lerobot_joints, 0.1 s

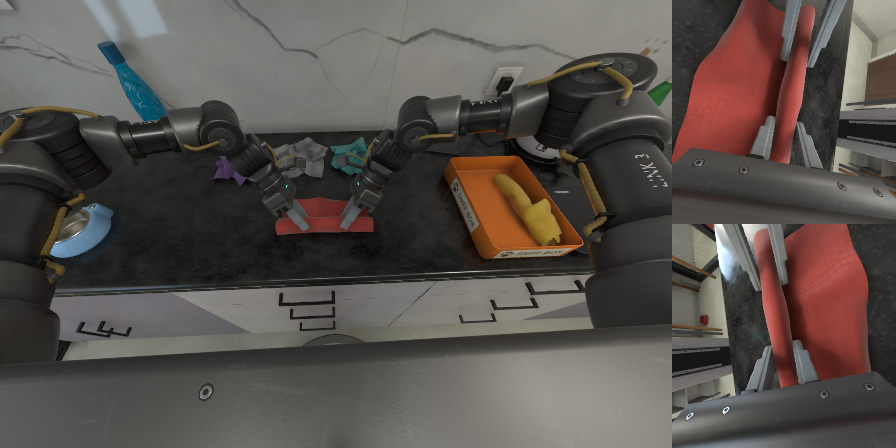R joints 96 23 -113 99 -42 29 89, 461 -46 31, -33 50 -80, 92 0 -39, 26. L joints 88 27 -98 97 -58 26 81, 462 62 31, -34 -50 -80, -92 1 38, 26. Torso joints 689. Base. Head -3 56. Camera 121 -4 523, 56 -3 -83, -5 -100 0
{"right_j1.pos": 95.8, "right_j2.pos": 23.3, "right_j3.pos": -112.7, "right_j4.pos": 98.8, "right_j5.pos": -42.2, "right_j6.pos": 28.8, "right_j7.pos": 88.5, "right_grip.pos": 24, "left_j1.pos": 87.5, "left_j2.pos": 26.8, "left_j3.pos": -98.0, "left_j4.pos": 97.4, "left_j5.pos": -57.6, "left_j6.pos": 25.9, "left_j7.pos": 80.8, "left_grip.pos": 24, "t1.pos": 689.1, "forward.pos": 0.0, "left.pos": 0.0, "turn_left.pos": 0.0, "pan.pos": -3.1, "tilt.pos": 56.1}

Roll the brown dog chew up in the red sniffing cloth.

{"right_j1.pos": 94.1, "right_j2.pos": 21.1, "right_j3.pos": -112.8, "right_j4.pos": 91.5, "right_j5.pos": -44.3, "right_j6.pos": 39.6, "right_j7.pos": 88.5, "right_grip.pos": 20, "left_j1.pos": 87.1, "left_j2.pos": 23.8, "left_j3.pos": -99.2, "left_j4.pos": 89.2, "left_j5.pos": -60.8, "left_j6.pos": 36.1, "left_j7.pos": 79.4, "left_grip.pos": 21, "t1.pos": 689.1, "forward.pos": 0.0, "left.pos": 0.0, "turn_left.pos": 0.0, "pan.pos": -3.1, "tilt.pos": 56.1}
